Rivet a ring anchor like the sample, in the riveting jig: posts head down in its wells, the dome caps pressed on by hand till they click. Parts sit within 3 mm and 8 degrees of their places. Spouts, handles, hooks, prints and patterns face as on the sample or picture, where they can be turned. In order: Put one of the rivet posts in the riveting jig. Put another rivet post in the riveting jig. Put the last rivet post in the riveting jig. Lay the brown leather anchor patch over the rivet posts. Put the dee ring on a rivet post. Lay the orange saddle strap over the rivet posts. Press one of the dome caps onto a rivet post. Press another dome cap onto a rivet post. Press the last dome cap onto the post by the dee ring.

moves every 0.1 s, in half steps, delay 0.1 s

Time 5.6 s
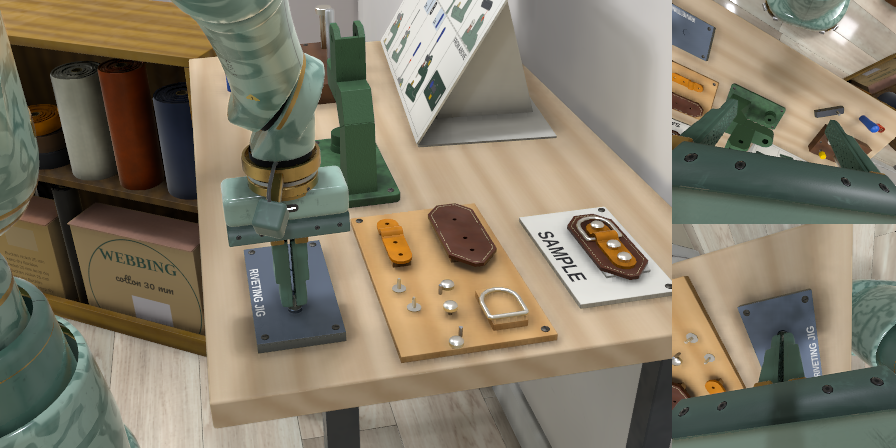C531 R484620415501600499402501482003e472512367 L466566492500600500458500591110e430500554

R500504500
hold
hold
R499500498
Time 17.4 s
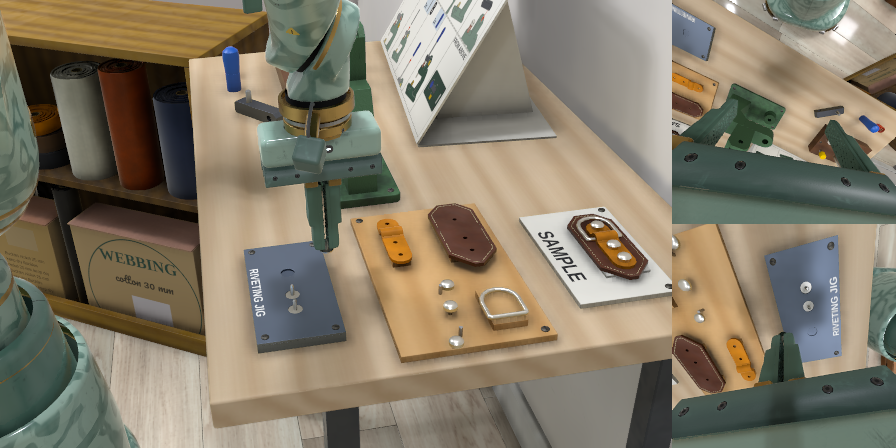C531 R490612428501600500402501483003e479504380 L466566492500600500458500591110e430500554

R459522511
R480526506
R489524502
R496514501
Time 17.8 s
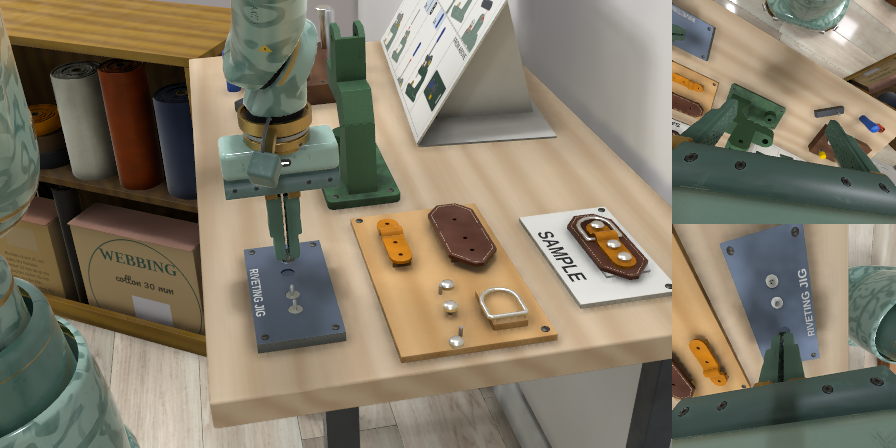C531 R482617430501600499402501482003e481506383 L466566492500600500458500591110e430500554

hold
hold
hold
R500506500
R500512500
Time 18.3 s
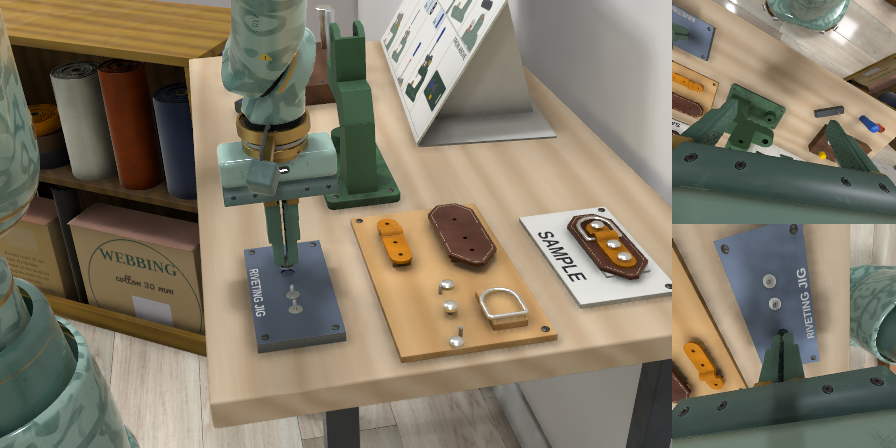C531 R482618430501600500402501482003e482508384 L466566492500600500458500591110e430500554

R500512500
R500508500
R500504500
hold
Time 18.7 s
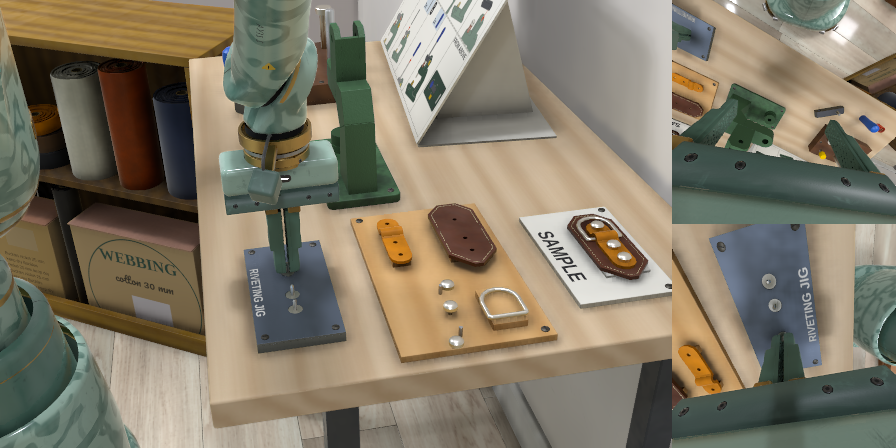C531 R482620431501600500402501482003e483510385 L466566492500600500458500591110e430500554

hold
R499500498500500500510
hold
hold
hold
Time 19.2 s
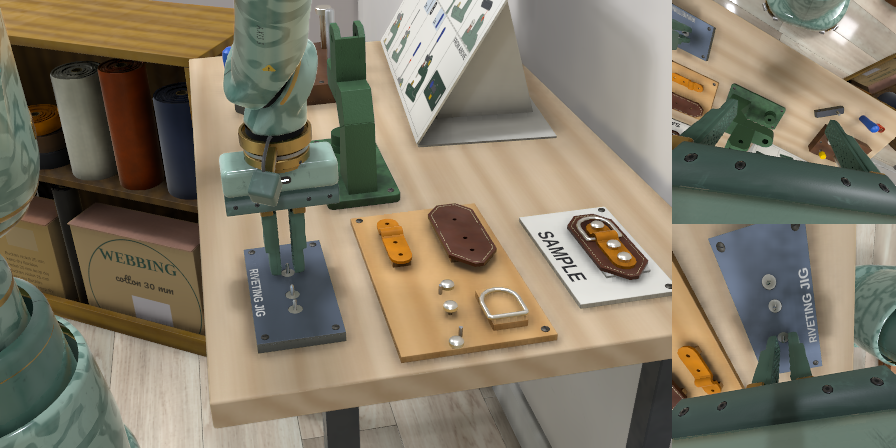C531 R482621430501600500402501482013e483510385 L466566492500600500458500591110e430500554

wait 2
R500484500
R503468501500500500540
R519460506500500500540
R538462513500500500532e494476502
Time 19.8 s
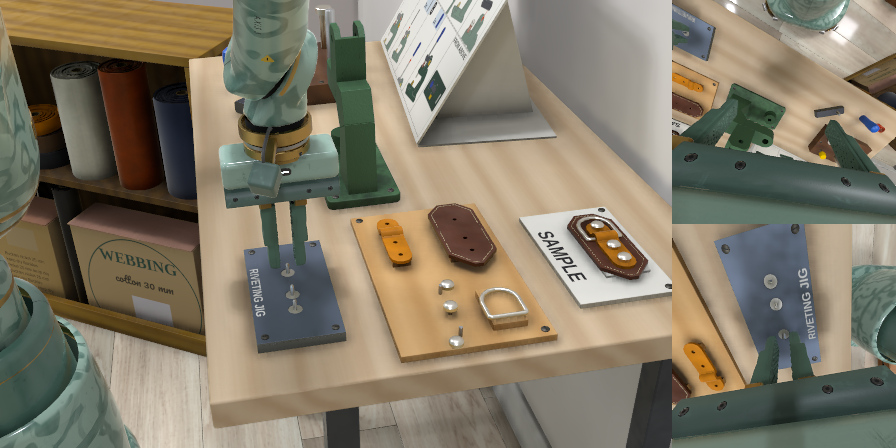C531 R482617430501600500402501483030e482507384 L466566492500600500458500591110e430500554

R564478519e503488515
R585494522e513504530
R596500526e517514532
R597498528e519518535
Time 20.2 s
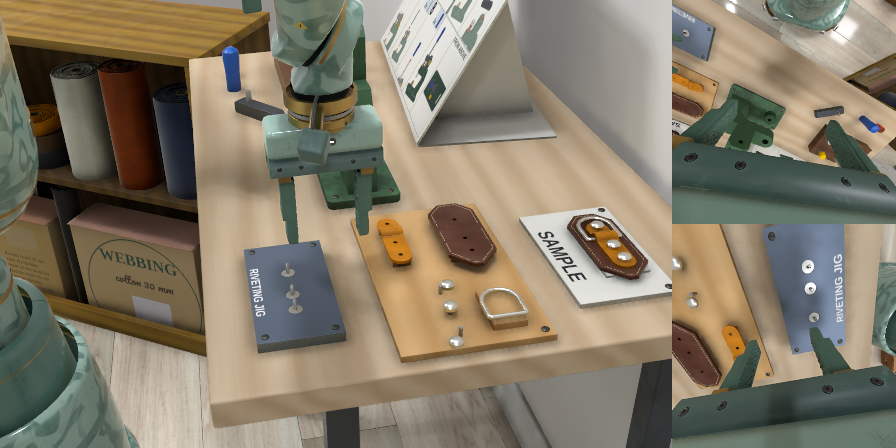C531 R496612434500600500402500483062e482504387 L466566492500600500458500591110e430500554

R596500526499500498500e518526536
R595500525
R592502524
R581508522
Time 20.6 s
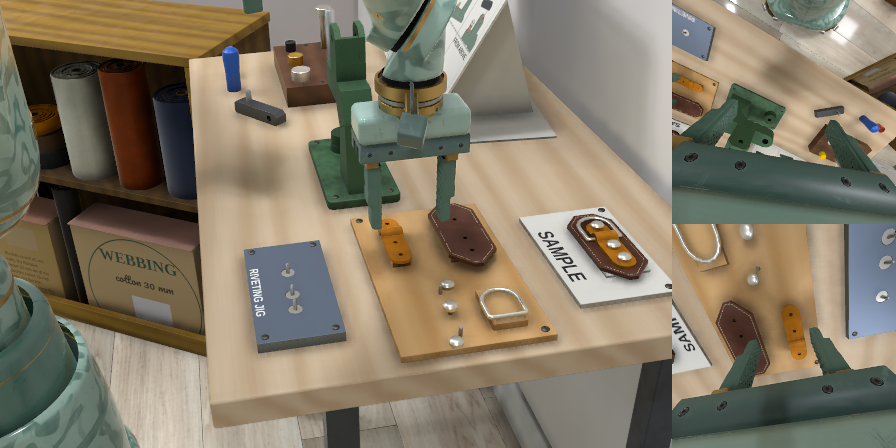C531 R517612440500600499402500483062e486510395 L466566492500600500458500591110e430500554

R551512514
R521512505
R504506499
hold
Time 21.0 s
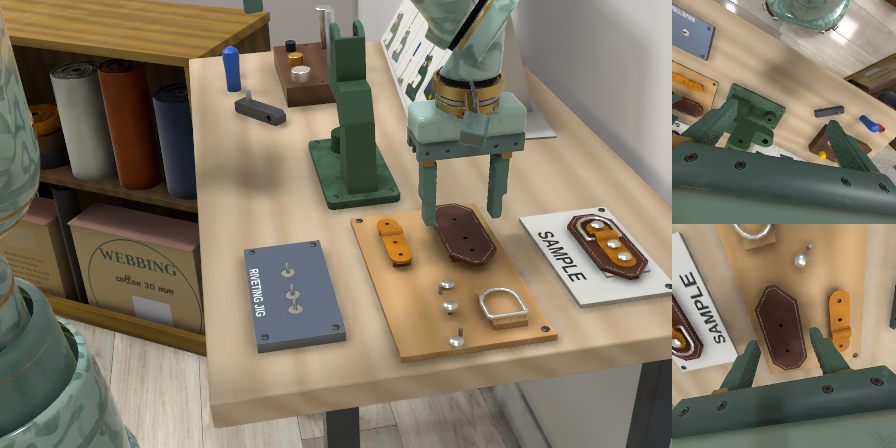C531 R529614444500600500402500482062e489516402 L466567492500600500458500591110e430500554

hold
hold
R500510500e501500512
R497518499501500502500e503500522
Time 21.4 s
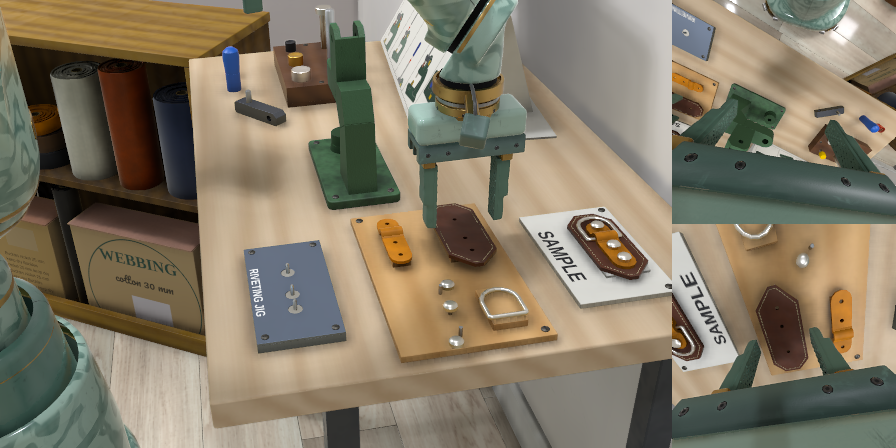C531 R529615444501600500402501482062e489516402 L466566492500600500458500591110e430501554

R497520499e503500522
R499518498e502500518
hold
hold
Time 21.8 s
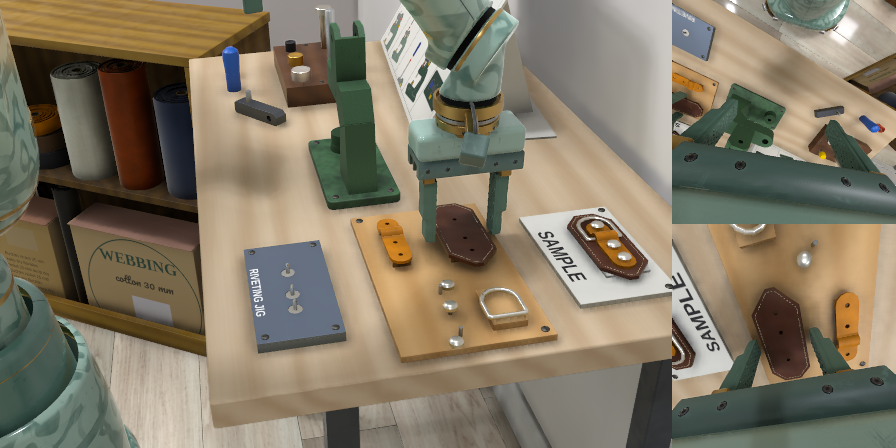C531 R529619443500600500402500482062e489516406 L466567492500600500458500591110e430500554

R497498499
R498500501500500500487
hold
hold
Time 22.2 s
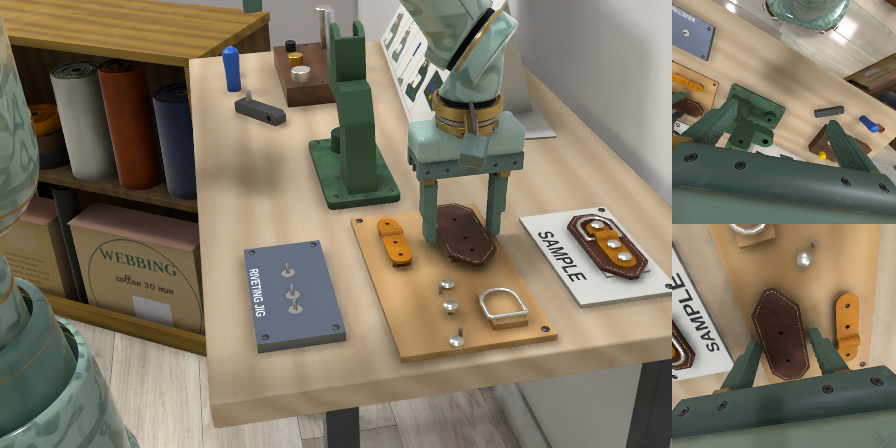C531 R529619444501600500402501482052e489516406 L466566492500600500458500591110e430500554

hold
hold
R499498498500500500496
hold
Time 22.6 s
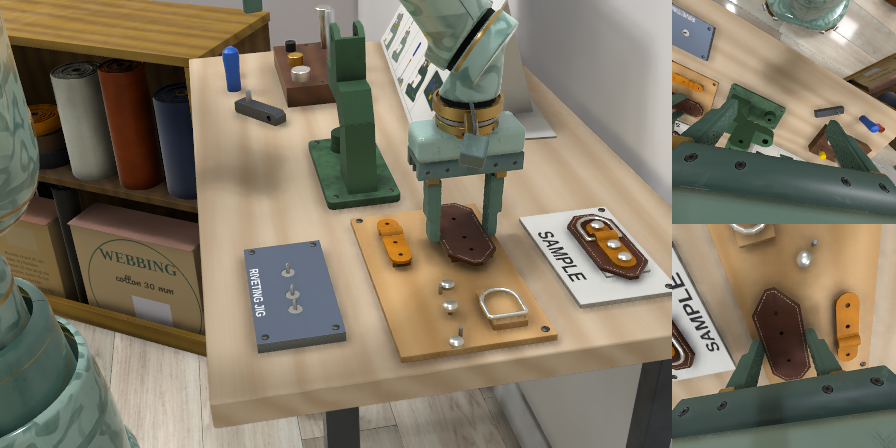C531 R529619444500600500402500482052e489516407 L466566492500600500458500591110e430500554

hold
hold
hold
R501484502
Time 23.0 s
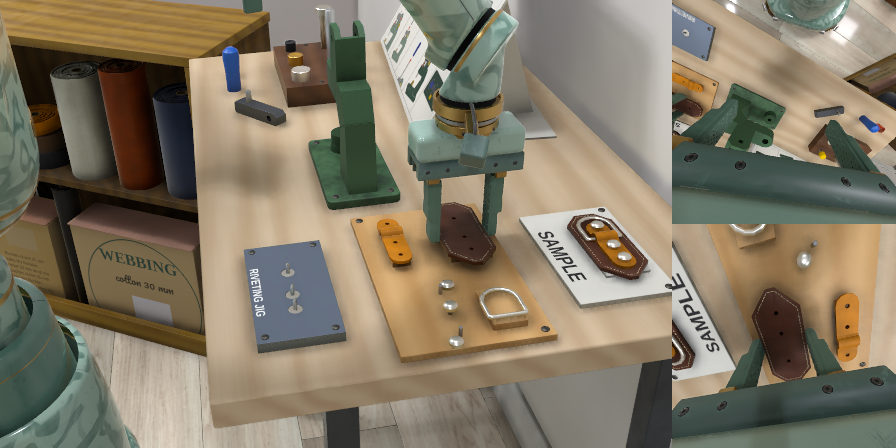C531 R529619443500600500402500482052e489516406 L466566492500600500458500591110e430500554

R497468499e494486477
R476462490
R451466478
R426480466500500500500
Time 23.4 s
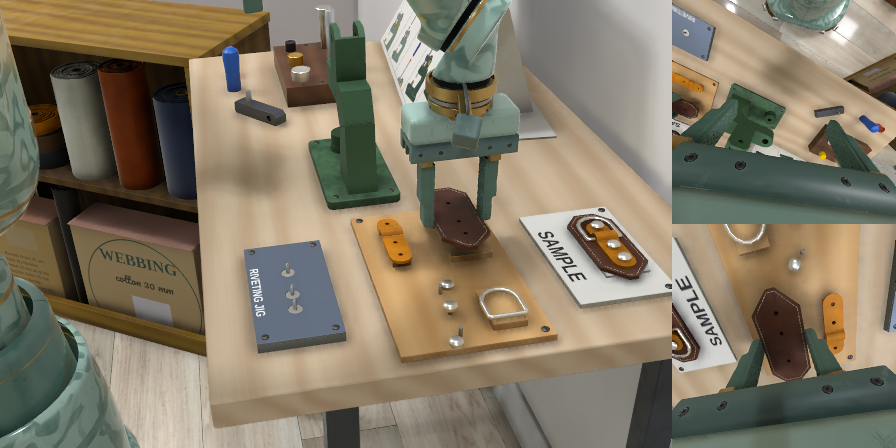C531 R526613442501600500402501482052e488513402 L466566492500600500458500591110e430500554

R410492460500500500500
R403498457
R402498456
R400498457
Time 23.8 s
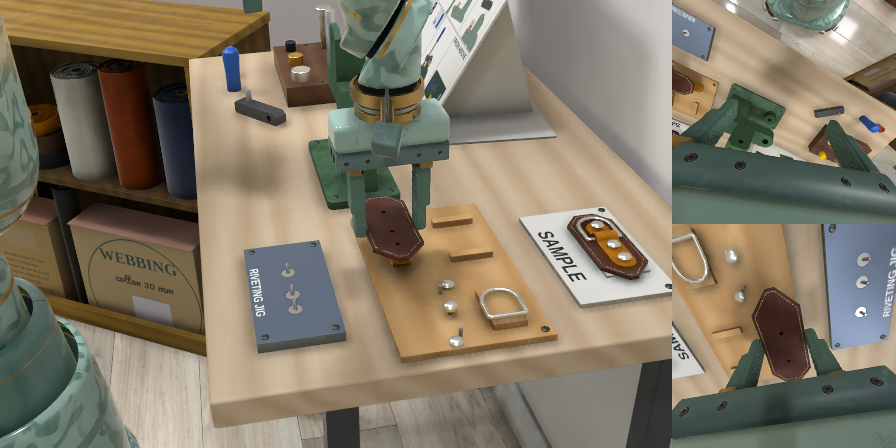C531 R506611433501600500402502482052e484503392 L466566492499600500458500591110e430500554

R403500457
R416508463
R434516470
R460520481
